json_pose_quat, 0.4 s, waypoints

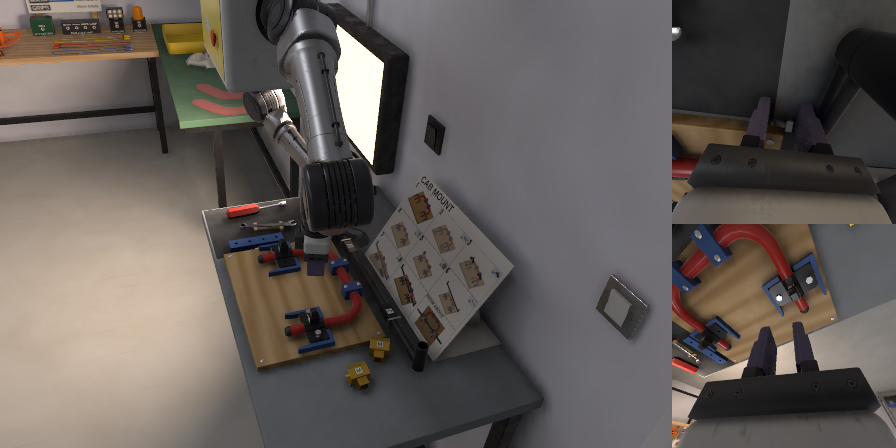R 57 -320 207, 0 0 -100, -35 -94 0, 23. L 215 30 13, 0 0 -100, 100 -3 0, 34. Base. Camera -266 -1189 993, 31 75 -58, 94 -35 6
{"right": {"position": [0.057, -0.320, 0.207], "rotation": [0.000, 0.984, -0.177, 0.001], "gripper": 0.023}, "left": {"position": [0.215, 0.030, 0.013], "rotation": [0.002, -0.718, -0.696, 0.001], "gripper": 0.034}, "base": [0.000, 0.000, 0.000]}

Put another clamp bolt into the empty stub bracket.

{"left": {"position": [0.215, 0.029, 0.014], "rotation": [0.001, -0.718, -0.696, 0.001], "gripper": 0.000}}
